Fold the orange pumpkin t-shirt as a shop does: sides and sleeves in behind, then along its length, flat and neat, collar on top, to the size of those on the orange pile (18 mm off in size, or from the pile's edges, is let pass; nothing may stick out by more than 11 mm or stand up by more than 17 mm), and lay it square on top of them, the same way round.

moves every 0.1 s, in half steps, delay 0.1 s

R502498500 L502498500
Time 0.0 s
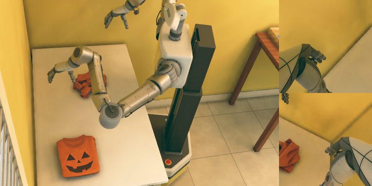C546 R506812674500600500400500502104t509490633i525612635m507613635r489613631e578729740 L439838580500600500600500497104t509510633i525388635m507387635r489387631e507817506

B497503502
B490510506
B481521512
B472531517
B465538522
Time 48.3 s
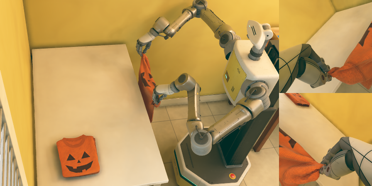C546 R550865680494600497412494454000t517544635i523560636m507556637r489551632e644814752 L572865580494600501599506485000t517456634i526445636m506454633r489448632e620838491

R474540497502500496500t505538480 L476540491500498496500t505464481e506512500
R474536495502500496500t505538480 L474536489500498496500t505464481e504508500
R472534493502500498500t505538480 L471534487t505464481e504510500
R468532493502500498500t505538480 L469534487500498498500t505464481
R466530491502500498500t505538480 L465532487t505464481
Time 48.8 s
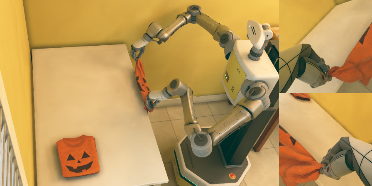C546 R542876679498600498412497454000t517544635i523560636m507556637r489551632e637824747 L565876578497600500599503487000t517456634i526445636m506454633r489448632e621841491

R464528491t505538480 L463530487500500498500t505464481
R464526491502500500500t505538480 L463526487500500498500t505464481
R464522491502500500500t505538480 L466522489500500498500t505464481
R470516493502500498500t505538480 L472518491t505464481
R478512495t505538480 L478512491t505464481
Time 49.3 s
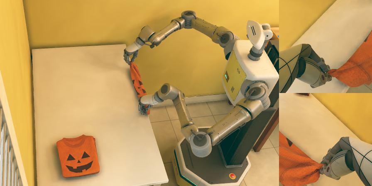C546 R532884677500600499412499453000t517544635i523560636m507556637r489551632e628831741 L555884575500600499599500487000t517456634i526445636m506454633r489448632e621843493

R486504497t505538480 L486506493t505464481
Rt505538480 Lt505464481
Rt505538480 Lt505464481
Rt505538480 Lt505464481
R502498498t505538480 Lt505464481
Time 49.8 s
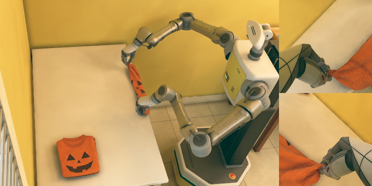C546 R530885677500600499412500453000t517544635i523560636m507556637r489551632e625833739 L552885575500600499599500487000t517456634i526445636m506454633r489448632e621844493

Rt505538480 Lt505464481
Rt505538480 Lt505464481
Rt505538480 Lt505464481
R502498500t505538480 Lt505464481
Rt505538480 Lt505464481
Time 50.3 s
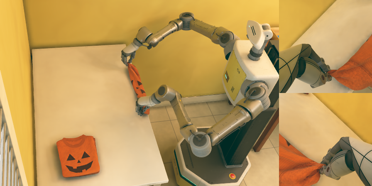C546 R530885677500600499412500453000t517544635i523560636m507556637r489551632e625833739 L552885575500600500599500487000t517456634i526445636m506454633r489448632e621844493

Rt505538480 Lt505464481
Rt505538480 Lt505464481
Rt505538480 Lt505464481
Rt505538480 Lt505464481 B505500500
Rt505538480 Lt505464481 B514501500
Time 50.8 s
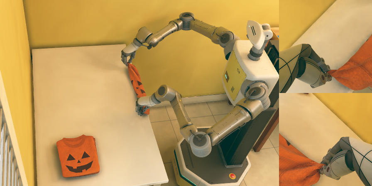C546 R529885677500600499412500453000t517544635i523560636m507556637r489551632e625833739 L552885575500600499599500487000t517456634i526445636m506454633r489448632e621844493

Rt505538480 Lt505464481 B526502500
Rt505538480 L496504498500500498500t505464481 B536503500
R496500496t505538480 Lt505464481 B544504500
Rt505538480 Lt505464481 B548505500
Rt505538480 Lt505464481 B549504500
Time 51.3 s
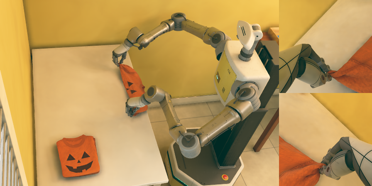C546 R512886673500600499412500453000t517544635i523560636m507556637r489551632e611834735 L535886571500600499599500487000t517456634i526445636m506454633r489448632e607844490

Rt505538480 Lt505464481 B545504501
Rt505538480 Lt505464481 B539503501
Rt505538480 Lt505464481 B529503500
Rt505538480 Lt505464481 B518502500
Rt505538480 Lt505464481
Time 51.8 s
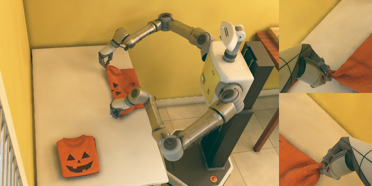C546 R492886668501600499412500453000t517544635i523560636m507556637r489551632e590833731 L515886566500600499599499487000t517456634i526445636m506454633r489448632e585844485

Rt505538480 Lt505464481
Rt505538480 Lt505464481
Rt505538480 Lt505464481
Rt505538480 Lt505464481
Rt505538480 Lt505464481
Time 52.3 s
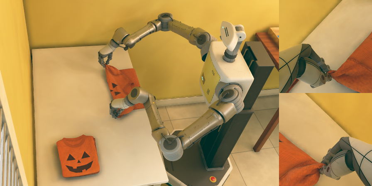C546 R492885668500600499412500453000t517544635i523560636m507556637r489551632e588833730 L515885566500600499599500487000t517456634i526445636m506454633r489448632e584844485

Rt505538480 Lt505464481
Rt505538480 Lt505464481
Rt505538480 Lt505464481
Rt505538480 Lt505464481
Rt505538480 Lt505464481
Rt505538480 Lt505464481
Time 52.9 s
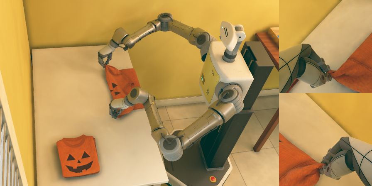C546 R492885668500600499412500453000t517544635i523560636m507556637r489551632e588833730 L515886566500600499599500487000t517456634i526445636m506454633r489448632e584844485

R500496498t505538480 L498498496t505464481
R494496494t505538480 L492498494t505464481
R486498491t505538480 L482498491t505464481
R480502489t505538480 L473500487t505464481
R475502487t505538480 L469504483t505464481
R477504487t505538480 L469504483t505464481
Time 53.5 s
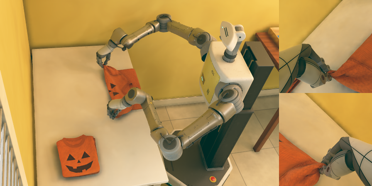C546 R489886667500600499412500453000t517544635i523560636m507556637r489551632e585834728 L511886564500600499599500487000t517456634i526445636m506454633r489448632e583843485

R479504487t505538480 L471506483t505464481
R480506489t505538480 L473506485t505464481
R482508489t505538480 L475510485t505464481
R481512487t505538480 L475512487t505464481
R484516489t505538480 L479516487t505464481
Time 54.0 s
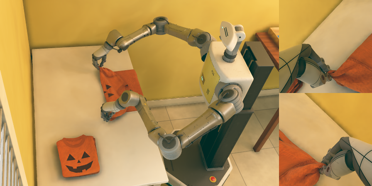C546 R483888664501600499412500453000t517544635i523560636m507556637r489551632e580837723 L503888561500600499599500487000t517456634i526445636m506454633r489448632e582843486

R488518488t505538480 L482518489t505464481
R492516492t505538480 L486518491t505464481
R494514492t505538480 L490514492t505464481
R498508496t505538480 L496508494t505464481
Rt505538480 Lt505464481
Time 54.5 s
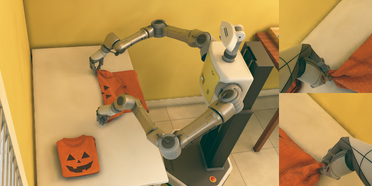C546 R479893662501600499412500453000t517544635i523560636m507556637r489551632e577840719 L498893558500600499599500487000t517456634i526445636m506454633r489448632e582844487

Rt505538480 L502500498t505464481
Rt505538480 Lt505464481
R502498498t505538480 Lt505464481
Rt504535482i498480491m498486493r500502500 Lt504467482i493522489m500504497r500499500
R502496500t501517491i500493496m499501498r499512501 L504496498t501484492i497507496m501491501r499491501
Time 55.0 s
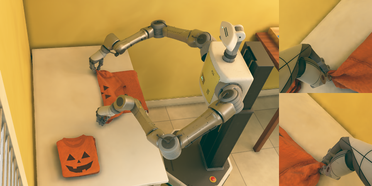C546 R479893661500600499412500453000t517544635i523560636m507556637r489551632e577840719 L498893558500600499599500487000t517456634i526445636m506454633r489448632e582845487

R500496502t498490499i503512500m500517499r500522501 L504496496t497510500i500484501m501474504r499480501
R500494504t496477500i503517500m500524499r500523500 L504494494t496524501i500476500m501471504r500477500
Rt495472501i503520500m500519499 Lt495529501i499478499m500471503r500479499
Rt497482500i502513500m499513499r500510499 Lt497518500i498483498m499486499
Rt499494500i501505500m500505500r500507499 Lt499506500i499494499m499494499
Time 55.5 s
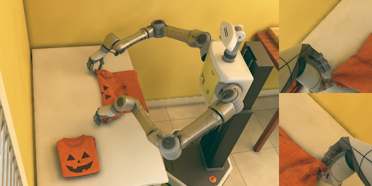C546 R478893662500600499412500453035t514525634i523577635m507576636r489575632e577840719 L498893557500600499599500487035t514475634i526424636m507424636r489424632e583845487

Lt500499500i500499500r500498500
Rt500501500i500499500r500502500
Lt500499500
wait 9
R504496500
hold
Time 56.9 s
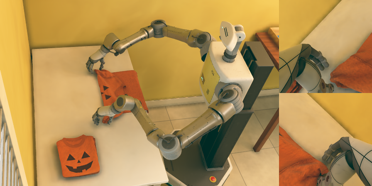C546 R479893662500600499412500453045t514520634i525581635m507581636r489582631e577840719 L498893557500600499599500487045t514480634i525419635m507419635r488418631e583845487

hold
hold
R498480502 L502482494e496484496
R496462504 L502464490
R496444506 L502444488
R498438506 L504438488
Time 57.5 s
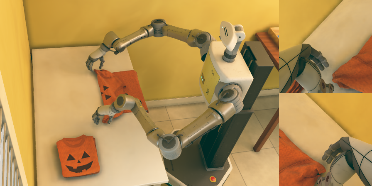C546 R478889663500600499412500453045t514520634i525581635m507581636r489582631e577838719 L498889556500600499599500487045t514480634i525419635m507419635r488418631e582842485

R500444504 L504446492
R504462502 L504462498
R508474498 L508476506
R516480493 L513480514
R526484487 L521484523
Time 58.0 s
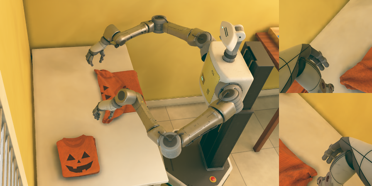C546 R478878664500600499412500453045t514520634i525581635m507581636r489582631e577832721 L499878556500600499599500487045t514480634i525419635m507419635r488418631e581836484

R533486485 L527486533
R543488480 L536488543
R549490476 L540490552e487502521
R557492474 L546492560
R563492470 L549494566
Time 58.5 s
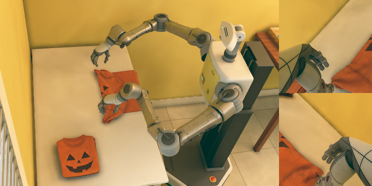C546 R487875660500600500412500453045t514520634i525581635m507581636r489582631e581831725 L506875565500600499599500487045t514480634i525419635m507419635r488418631e579836487

R565494467500502500500 L551494568502502500500
R561496468 L547496564
R551498470 L538498553
R537498479e502496502 L528498541
R522498487 L517498521
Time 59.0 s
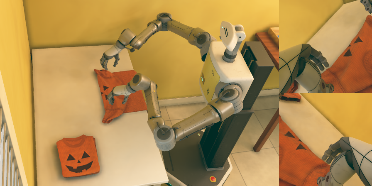C546 R502874652499600500411499454045t514520634i525581635m507581636r489582631e586832729 L517874582500600500599500487045t514480634i525419635m507419635r488418631e575839496

L508498506
hold
hold
R506506500500496502500t500501500i500498500m500498500r500498500 L508508498500500502500t500499500i500501500m500501500r500502500
R512516502498494504500t500503500i500499500r500497500 L514518495500502504500m500500501r500503500
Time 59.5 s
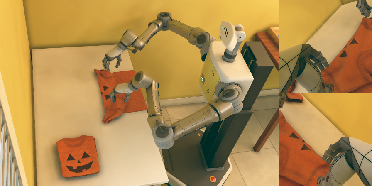C546 R505874651500600500411500454045t514520634i525581635m507581636r489582631e586831729 L519874585500600500599500487045t514480634i525419635m507419635r488418631e574840498

R518530501496492506500t501513498i499493499m500496499 L520528493502506508500t501490499i499505500m500503500
R520536499494490510500t500502500i500498500m500498500 L524538491502508510500t500499500i500501500m500501500e523528477
R518542499494488510500t500506499i500496499m500497499 L522544493502508512500t500497500i500502500m500502500e525532479
R514544501496490508500t499495501i500502500m500501500 L516544495502506510500t500502500m500501500e523532485
R508542502498494506500m500501500 L510542496t500501500
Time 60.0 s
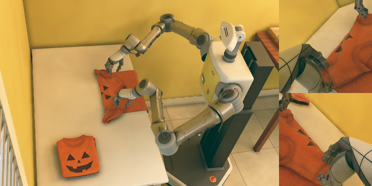C546 R508883651493600496416492446033t515527633i525576635m507577635r489579631e593836732 L524883584492600502598509481039t514476634i525422635m506421636r488421631e579846494

R504538500i500502501 L506540496500502502500m500501500
R502530500t500499500 L504530498500500502500
R502520500 L504522498
R504510500
R502502500500500500500
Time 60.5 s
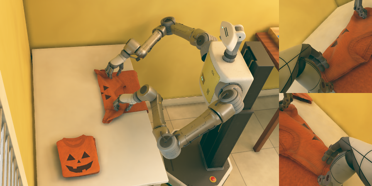C546 R509892652491599495417490445039t514524634i525578636m507578635r489579631e596842732 L525892584490599502598510481038t514476634i525422635m506422635r488421631e583852493

R502498498 L502498500
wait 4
R502498500
R502500500 L502500498
hold
hold
R502498498
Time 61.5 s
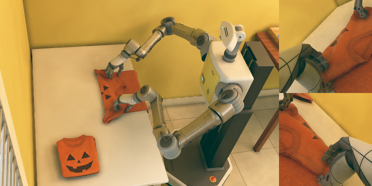C546 R509892652491599495417490445038t514524634i525578636m507578635r489579631e596842732 L525892584490599502598510481038t514476634i525422635m506422635r488421631e583853493

L502500500
R502500498
hold
L502498498
L502500498
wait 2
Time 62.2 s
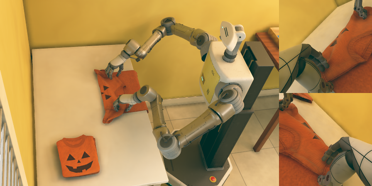C546 R509893652491599495417490445038t514524634i525578636m507578635r489579631e596842732 L525893584490599502598510481038t514476634i525422635m506422635r488421631e583853493

hold
R502504498t500503500i500496500m500497500r500496500 L502502498t500498500i500503500m500504500r500504500
R502506498t501504500i500495500m500495500r500495500 L502506498t501496500i500504500m500505500r500505500
R502504498i500495500r500495500 Li500504500m500505500r500505500
Rt501503500i500495500m500495500r500495500 Lt500497500i500504500m500506500r500505500
Rt500503500i500495500m500495500r500495500 Lt500497500i500504500m500505499r500505500
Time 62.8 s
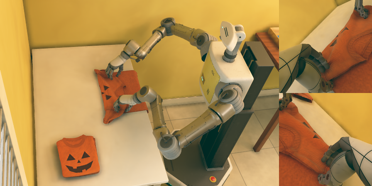C546 R509894652491599495417490445031t515527634i525574636m507574635r489574631e596843732 L525894584490599502598510481031t515473634i525426635m506426636r488426631e583854493

Ri500494500m500495500r500495500 Li500504500m500506499r500505500
Rt500503500i500494500m500495500r500495500 Lt500497500i500505500m500505500r500505500
R502498500t501503500i500494500m500495500r500495500 Lt500497500i500505500r500505500
Rt501504500i500494500m500495500r500495500 Lt501497500i500505500m500504500r500505500
Ri500494500m500495500r500495500 Lt501496500i500505500m500505500r500505500
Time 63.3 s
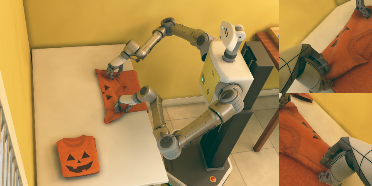C546 R509894652491599495417490445019t515531634i525565636m507566635r489567631e596843732 L525894584490599502598510481020t515470634i525432635m506434635r489434631e583854493

R502498498t501504500i500494499m500495500r500495500 Li500505500m500505500r500505500
Rt501504500i500494499m500495500r500495500 Lt501496500i500505500m500505500r500505500
Ri500494500m500495500r500495500 Lt501496501i500505500m500505500r500506500
Rt501504500m500495500r500494500 Li500506500m500505500r500506500
Rt501504500i500495499m500495500r500494500 Lt501496500i500506500m500505500r500506500
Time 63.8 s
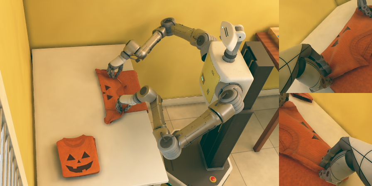C546 R509894652491599495417490445005t516536634i525557636m507559635r489559632e596843732 L524894584490599502598510481008t516464634i525440636m506441635r489442632e583854493

Ri500496499m500494500r500494500 Lt501494500i500506500m500505500r500505500
Rt501505500i500497499m500494499 Lt501494500i500506499m500505500
Rt501506500 Lt501493500
Rt501504499i499498499m499497498 Lt501495499i499503499m500502499
Rt502518494i497490496m499493497 Lt502480493i497510496m499507496
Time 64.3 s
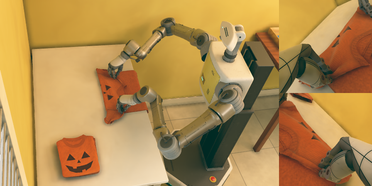C546 R509894652491599495417490445000t516537635i526554636m507554636r489552632e596843732 L525894584490599502598510481000t516462636i526446636m507446637r489449632e583854493

Rt504531486i495483492m498489494 Lt504467486i494518492m499511494
Rt505540480i493478489m498486493 Lt506458478i493523488m499514492
Rt505540480m499486492 Lt506458478
Rt505539481 Lt506459479i492522489
Rt505539480 Lt505460479
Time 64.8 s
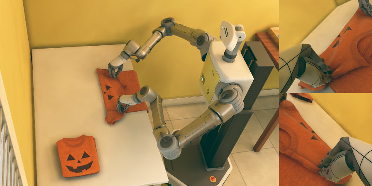C546 R509894652491599495417490445000t517540634i525552635m509553636r489552632e596843732 L525894584490599502598510481000t517458635i526446636m504449635r489449632e583854493

R502496498t505539480i493479489 L502496500t505460479
R500486498t505539480 L500488498500498500500t505460479
R498474500500502498500t505539480 L498476498500496498500t505460479
R494462500500504498500t505538481 L494462496500496496500t505460479
R490454498502506496500t505538481 L492454496500494496500t505460479
